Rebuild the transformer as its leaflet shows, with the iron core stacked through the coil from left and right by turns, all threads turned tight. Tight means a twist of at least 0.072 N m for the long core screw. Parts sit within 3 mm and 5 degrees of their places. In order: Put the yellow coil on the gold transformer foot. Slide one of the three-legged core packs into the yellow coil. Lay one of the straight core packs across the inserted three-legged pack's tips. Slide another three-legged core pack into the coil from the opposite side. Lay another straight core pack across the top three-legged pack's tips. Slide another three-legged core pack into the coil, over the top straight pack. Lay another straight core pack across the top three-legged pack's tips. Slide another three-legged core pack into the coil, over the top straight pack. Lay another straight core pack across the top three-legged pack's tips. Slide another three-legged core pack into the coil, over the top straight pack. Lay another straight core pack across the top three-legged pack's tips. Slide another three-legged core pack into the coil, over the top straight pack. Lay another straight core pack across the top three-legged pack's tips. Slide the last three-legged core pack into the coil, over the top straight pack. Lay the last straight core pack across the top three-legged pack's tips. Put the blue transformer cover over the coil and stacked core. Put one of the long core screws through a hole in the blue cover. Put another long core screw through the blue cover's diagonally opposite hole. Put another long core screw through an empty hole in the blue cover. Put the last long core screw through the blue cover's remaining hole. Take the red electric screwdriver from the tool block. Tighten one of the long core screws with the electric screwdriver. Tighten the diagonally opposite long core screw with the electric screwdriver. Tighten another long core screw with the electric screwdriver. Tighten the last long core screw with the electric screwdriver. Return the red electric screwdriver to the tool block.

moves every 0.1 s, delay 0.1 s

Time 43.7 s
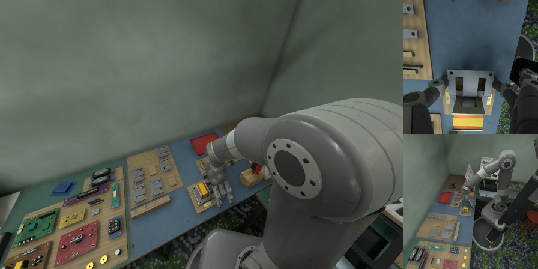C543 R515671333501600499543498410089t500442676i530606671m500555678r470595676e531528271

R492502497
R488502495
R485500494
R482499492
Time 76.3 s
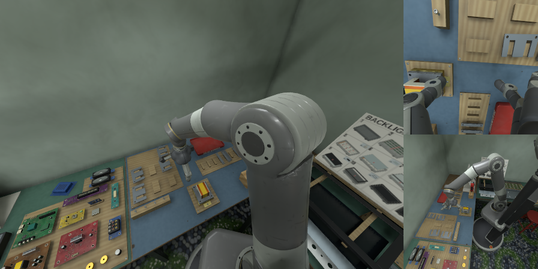C543 R468660355500600501455499589103t500436676i530622659m500562678r470625656e520538293

R459512526501499501500
R465510522501498501500
R470509519
R473509517
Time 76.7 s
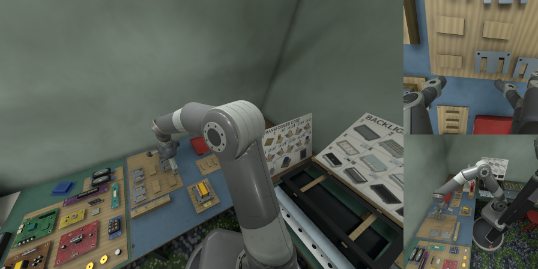C543 R450664366500600501453499588103t500436676i530622659m500562678r470625656e510549304

R474511516501499501500
R479511514
R487510509
R494507504
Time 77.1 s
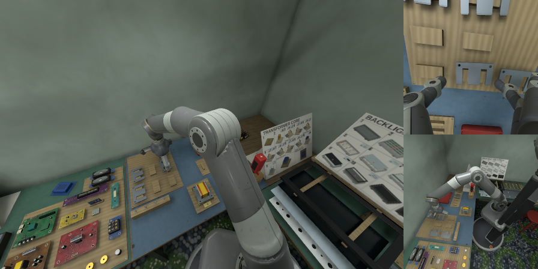C543 R440669372500600501452499588103t500436676i530622659m500562678r470625656e504557310

R498503501501500501500
hold
R501500500
hold
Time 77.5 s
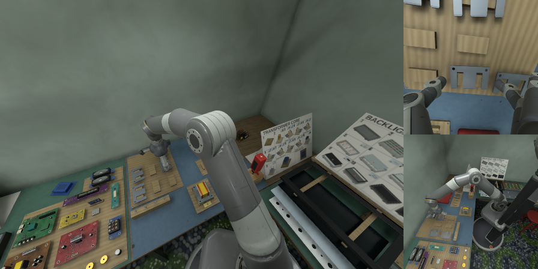C543 R439670373499600502452498588103t500436676i530622659m500562678r470625656e503557310

hold
R501508499
R502516498
R502518499
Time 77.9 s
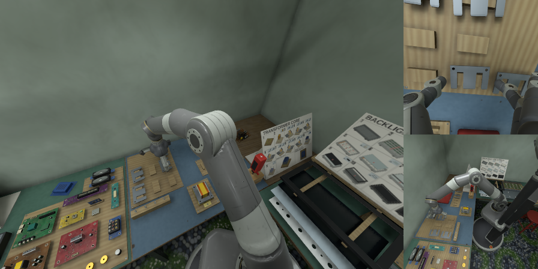C543 R439673373499600502452498588103t500436676i530622659m500562678r470625656e503558311

R501514500
R500508500
hold
Rm500501500
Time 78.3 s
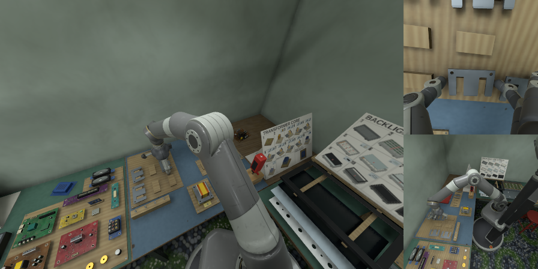C543 R440678373499600502452498588103t500435676i530622659m500562678r470625656e502559312

hold
Rt500504500i500503497m500496500
R499500501t500507500m500497500
R499500502t500508500i500501499m500489500r500497503
Rt500517499i500499501m500474498r500493506
Rt500527498i500495504m500460494r500493506
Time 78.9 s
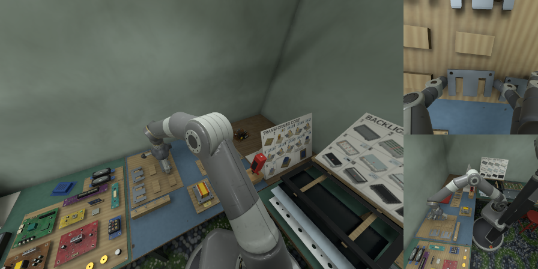C543 R439678373499600502452498588092t500440676i530621661m500556678r470624658e502560312

Rt500529497i500493506m500459492r500492506
Rt500532496i500492506m500457491r500492506
Rt500531496i500492506m500458491r500492506
Rt500529497i500493504m500461492r500492505
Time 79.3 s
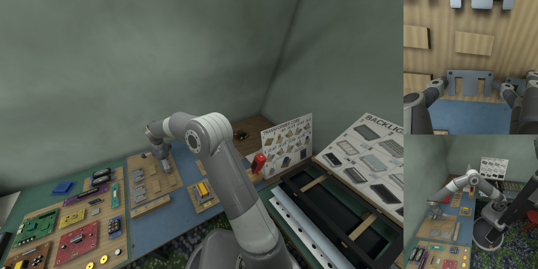C543 R440678373499600502452498588089t500441676i530613667m500554678r470614666e502560312

R500497500t500527497m500463493r500492505
R502492498t500525498i500497502m500465494r500492505
R507481495500507501500i500493504m500466494r500492505
R513471492500516501500t500524498i500493504m500467495r500492504
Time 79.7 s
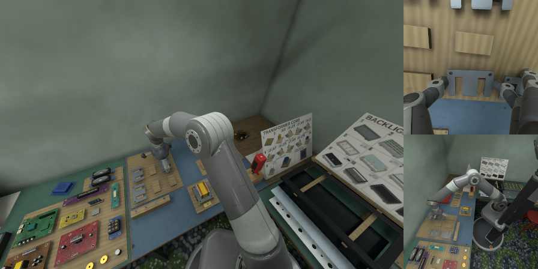C543 R440676372499600502454498589089t500442676i530607671m500554678r470604672e504557310

R524471488500528500500i500497502
R533478483500540499500t500523498i500497501r500496502
R538485480500546500500i500498501r500496502
R539489479499547500500
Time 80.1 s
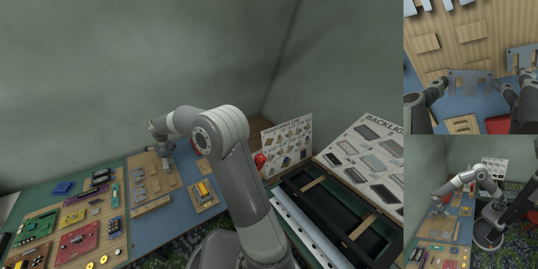C543 R452665366500600503502497600089t500442676i530600674m500554678r470597675e510545298

R540491480499548500500i500498501
R540491480499548499500
R540490479499548499500
R539491479499548500500t500529496m500458491
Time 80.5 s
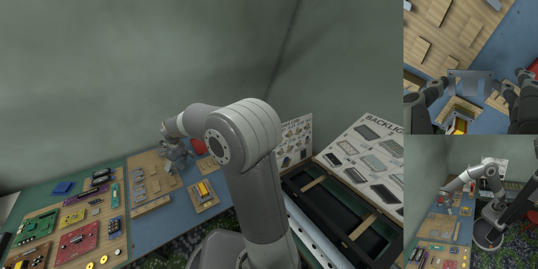C543 R470661357501600502570498571089t500442676i530598675m500554678r470595677e516536285

R540491479499549500500t500530496i500499500m500457490
R540490480499549499500t500531496m500456490
R540490480499548499500i500498500
R540491480499548499500i500498501
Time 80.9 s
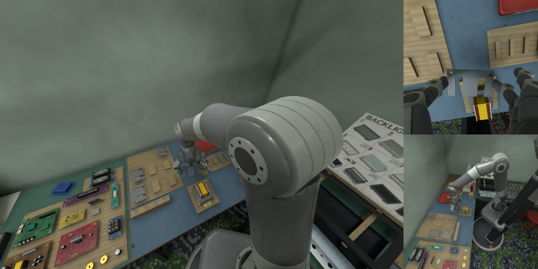C543 R488657348501600501600499503089t500442676i530597676m500554678r470595677e524530274

R540491479499548500500
R540493479499548500500
R540502480499548499500
R537513482499544499500
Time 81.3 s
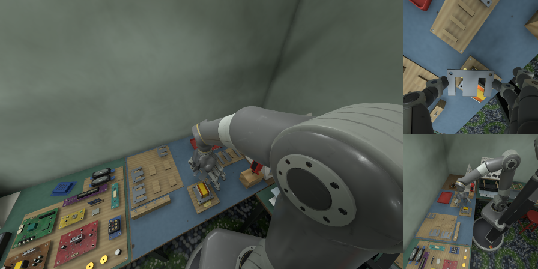C543 R505654338500600499574499433089t500442676i530595676m500554678r470595677e534526263

R525526488499530499500
R513533494500515499500
R504528498500506499500
R501517499
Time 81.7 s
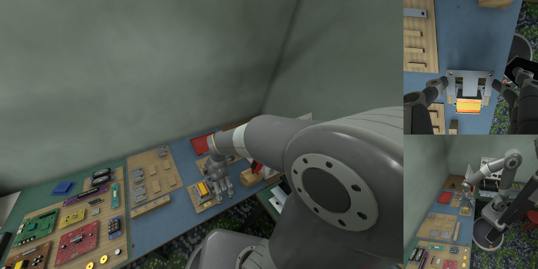C543 R515666333500600498542498409089t500442676i530595677m500554678r470595677e532527267

hold
R500501500
hold
hold
R496501498500499499500
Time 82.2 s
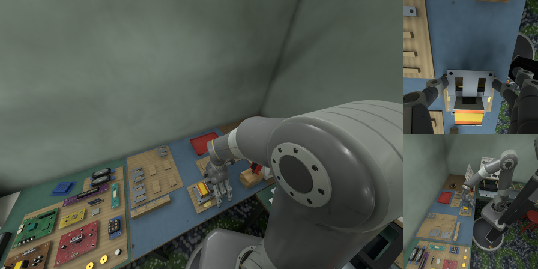C543 R515669333500600498542498409089t500442676i530595677m500554678r470595677e531528269

R491503497499499499500
R488502495
R486500493
R482499491
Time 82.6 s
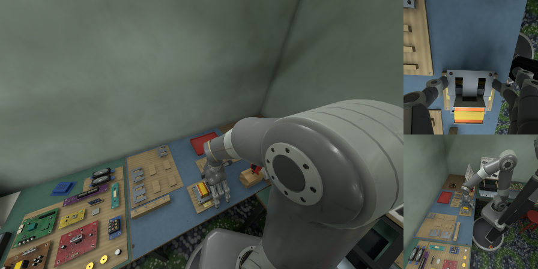C543 R511670331501600497543497410089t500442676i530595677m500554678r470595677e530528269

R479499490
R482500491
R487500493
R493502497
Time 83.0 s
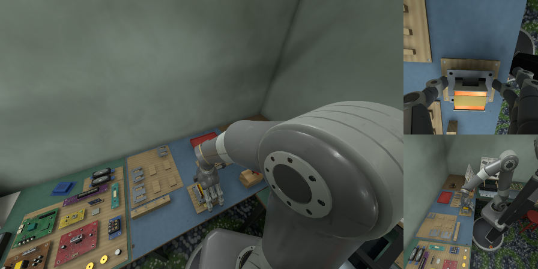C543 R503670328502600498543497410089t500442676i530595677m500554678r470595677e528528268

R498504499
hold
hold
R500501500t500523498m500467495
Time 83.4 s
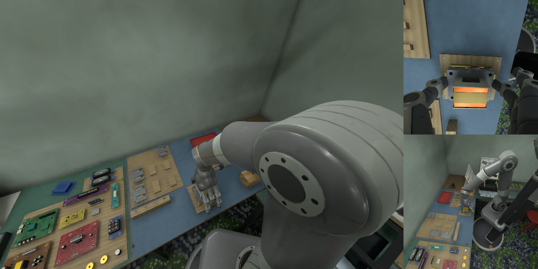C543 R502671327501600497543497410089t500442676i530595677m500554678r470595677e528528269

Rt500508500m500488500
Rt500499500m500501500
Rt500498500m500502500
Rt500497500m500502500
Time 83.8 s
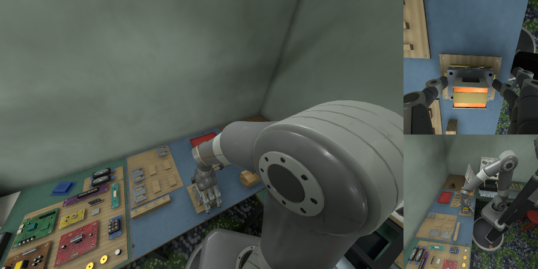C543 R501671327501600497543497410093t500440676i530595677m500556678r470595677e527528269

Rt500496501m500503500
Rt500489501i500515492m500511500r500515492
Rt500490500i500522487m500510500r500520488
Rt500494500i500521486m500506500r500520487
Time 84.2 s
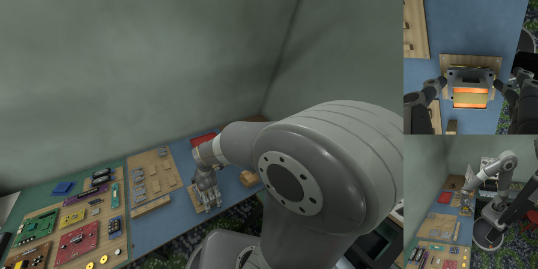C543 R501671327501600497543497410107t500433677i530603673m500564678r470603673e527528269

Rt500499499i500514490r500515489
Rt500501500i500509493r500511492
Ri500506495r500507494
hold
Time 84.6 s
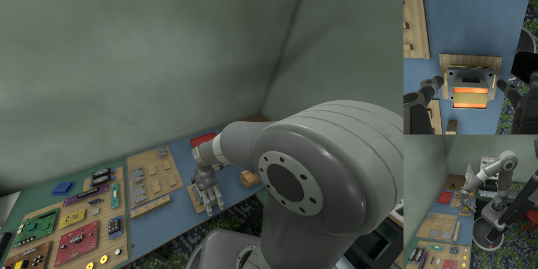C543 R501671327501600497543497410114t500430676i530623659m500567678r470622659e527528269

R500498500t500502500m500497500r500502498
R500492500t500504500m500496500
R501483500
R502468503t500500499m500499500
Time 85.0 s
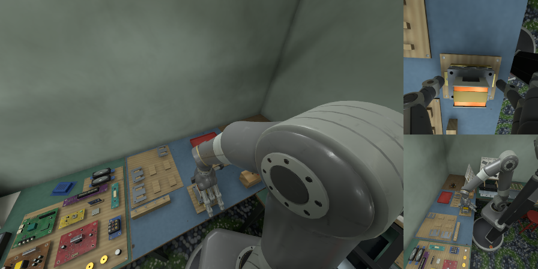C543 R502669327501600497543497410108t500432676i530623659m500564678r470625656e530527266

R505458510t500505500i500500499m500491500r500497503
R513467527t500501500i500502498m500499500r500500501
R520484543t500505500i500501499m500493500r500499501
R523503551t500500499i500503497m500503500r500501499
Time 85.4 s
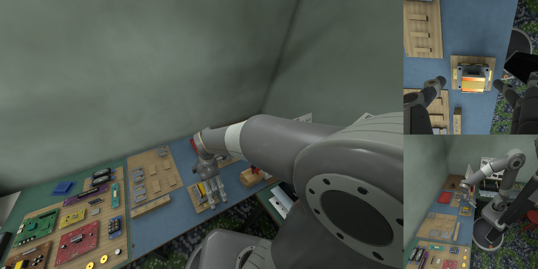C543 R505654336501600498543498410101t500435676i530621660m500560678r470625657e533527265

R524515552i500505496
R524520551501501500500t500499500e477515544
R524521551i500504497
R524520551
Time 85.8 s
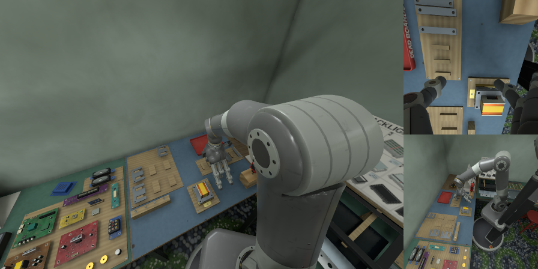C543 R516660358501600497542497409103t500435676i530624657m500562678r470623659e524533284

R524520550
R520518543
R516514534
R511509523
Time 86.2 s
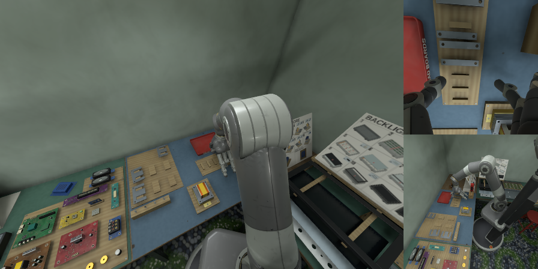C543 R526669378501600497542496409103t500435676i530624658m500562678r470623659e522543301

R507505514
R503502507
hold
hold
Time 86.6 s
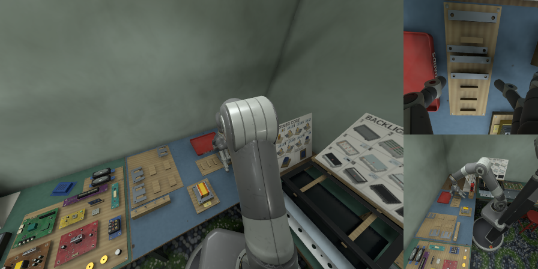C543 R528671384501600497542497409103t500435676i530624658m500562678r470623659e522545305

hold
R501508500
R501516500
R501518500
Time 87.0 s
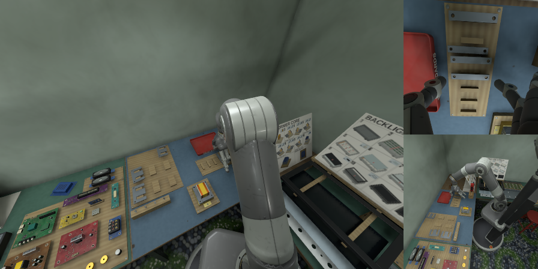C543 R528673384501600498542497409103t500435676i530624658m500562678r470623659e521546306

R501514500
R500508500
hold
hold
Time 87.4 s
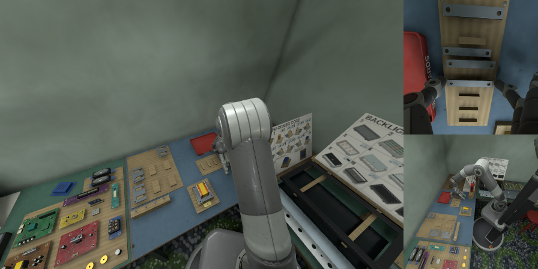C543 R529678384501600498542498409103t500435676i530624658m500562678r470623659e521548308

hold
R501500499t500506500m500492500r500502498
Rm500490500
Rt500502500m500500499
Rt500508500i500499500m500490500r500501499
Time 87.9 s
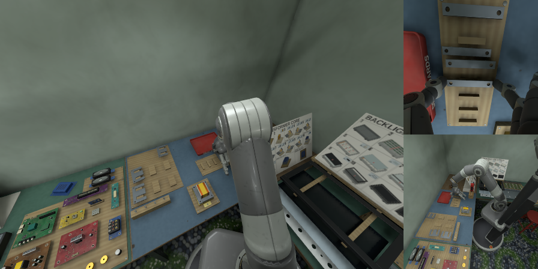C543 R529678384501600498542498409094t500439676i530624658m500556678r470622659e521548308

Rt500520499i500496503m500473497r500498502
Rt500530497i500493506m500458492r500494505
Ri500494505m500459492r500492506
R500499500t500531496i500495504m500456491r500492506
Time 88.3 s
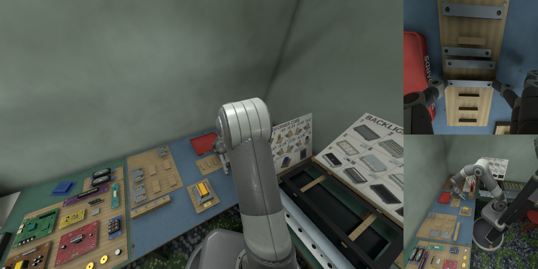C543 R529678384501600498542498409089t500442676i530615665m500554678r470617664e521548308

R499496500500499500500t500530496i500495504m500459491r500495504
R498493499500497500500t500528497i500495503m500461493r500498501
R495489492500489500500t500526497m500462493
R491486486500480500500t500525498i500499500m500464494r500499501
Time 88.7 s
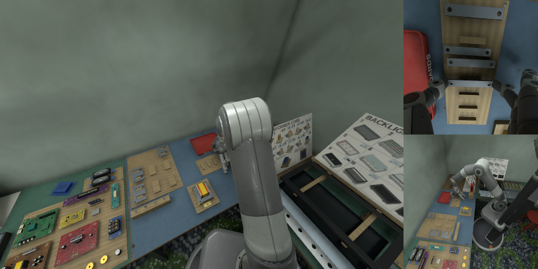C543 R528677384501600498544498410089t500442676i530609670m500555678r470609670e521547307

R489486483500476500500t500524498m500465494r500495503
R489488482500475500500m500466495r500495503
R488490480500472500500t500523498r500498501
R487489478499469500500r500498501
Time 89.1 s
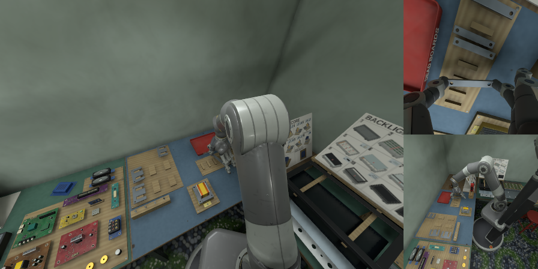C543 R523670375502600499576498435089t500442676i530602674m500555678r470604672e524540297

R484487474499463500500
R481485470500456500500r500497501
R479484467500453500500
R479484466499453500500r500497501
